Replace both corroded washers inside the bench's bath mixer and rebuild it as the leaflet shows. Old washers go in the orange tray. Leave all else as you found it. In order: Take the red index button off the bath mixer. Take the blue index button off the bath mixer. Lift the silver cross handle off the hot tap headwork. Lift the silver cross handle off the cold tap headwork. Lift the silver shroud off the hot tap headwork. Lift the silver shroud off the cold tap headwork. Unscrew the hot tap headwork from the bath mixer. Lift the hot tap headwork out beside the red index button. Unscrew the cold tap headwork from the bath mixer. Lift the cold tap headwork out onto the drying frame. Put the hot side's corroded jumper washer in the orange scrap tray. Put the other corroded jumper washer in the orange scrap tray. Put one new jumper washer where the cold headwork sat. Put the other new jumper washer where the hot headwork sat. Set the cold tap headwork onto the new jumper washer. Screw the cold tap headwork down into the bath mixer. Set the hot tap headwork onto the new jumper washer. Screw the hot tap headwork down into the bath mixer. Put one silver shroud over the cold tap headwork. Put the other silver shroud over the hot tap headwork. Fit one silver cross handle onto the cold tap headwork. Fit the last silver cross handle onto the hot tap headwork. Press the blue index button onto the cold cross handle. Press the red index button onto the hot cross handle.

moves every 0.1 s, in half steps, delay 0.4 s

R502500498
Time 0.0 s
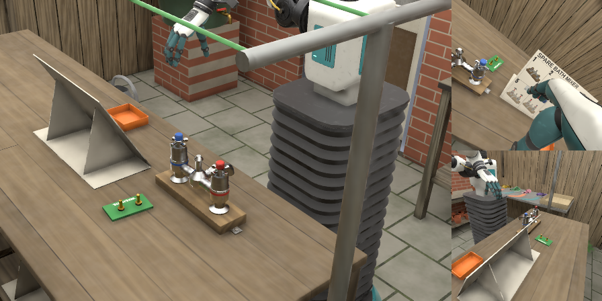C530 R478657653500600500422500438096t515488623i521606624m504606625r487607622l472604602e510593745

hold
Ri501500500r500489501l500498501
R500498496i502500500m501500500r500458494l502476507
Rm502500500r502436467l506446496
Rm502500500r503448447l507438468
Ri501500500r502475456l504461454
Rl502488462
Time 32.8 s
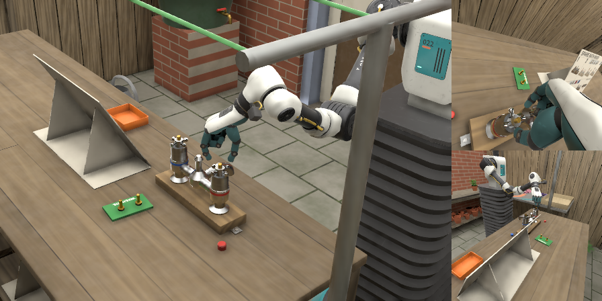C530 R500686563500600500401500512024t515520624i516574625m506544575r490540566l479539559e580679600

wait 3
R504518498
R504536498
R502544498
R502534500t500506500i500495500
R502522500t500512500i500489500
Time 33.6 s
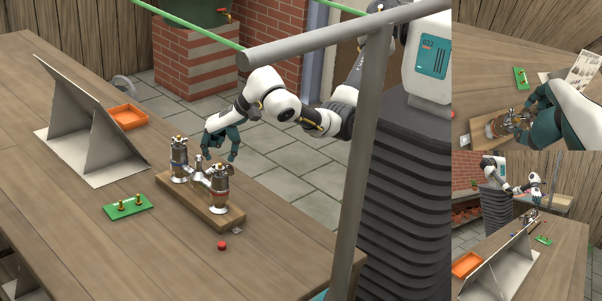C530 R500686563500600500401500512024t515520624i516574625m506544575r490540566l479539559e580679600

Ri500489500
Rt500510500i500490500
Rt500501499i500499499m500500499
Rt501507497i501494497m500500497r500500498l500501498
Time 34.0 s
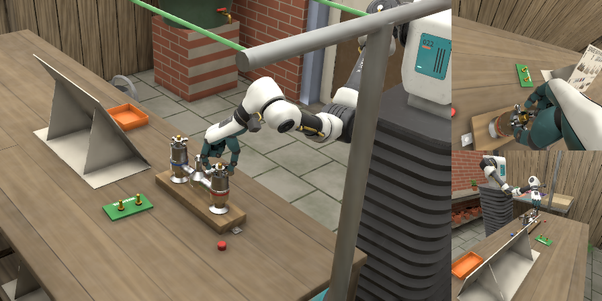C530 R500694563500600501401500512021t515522624i516572625m506544575r490540566l479539559e582682602

R502500500t501514495i502488495r500500497l501500497
R502496500m500500497
R502484500t501515496i502487497m500500497r500500497l501501497
R502470500t501510498i501492498m500500497r500500497l501501498
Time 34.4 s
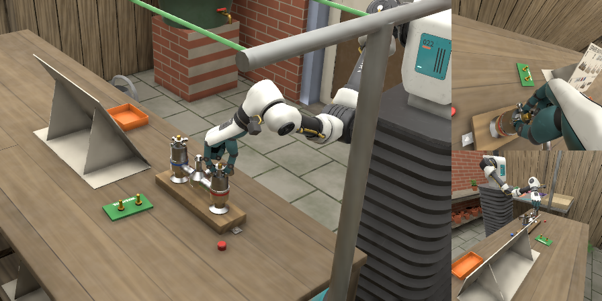C530 R500695563500600500401500512010t515529624i516564625m506544574r490540565l479539559e582682602

R502456500t500505499i500497499m500500497l500500498
R504446500500498500500m500500497r500501497l500500498
R511450507500490500500t500507498i500494498m500500497l500500498
R522462517500480500500t501509498i501492498m500500497r500501497l500501498
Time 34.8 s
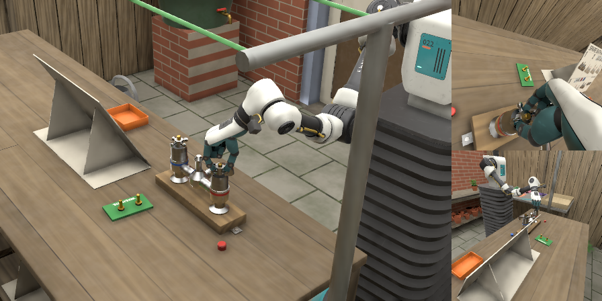C530 R500692563500600500401500512009t515530624i516563625m506544570r490540561l479540555e582682602

R531480524500470500500t501510497i501490497m500500497l500501498
R537492529500462500500t501512497i501489497m500500497r500501498
R539506529500460500500t501513496i502487496m500501498l500501499
R539520529500462500500t501514496i502486496m500501498r500501499l500501499
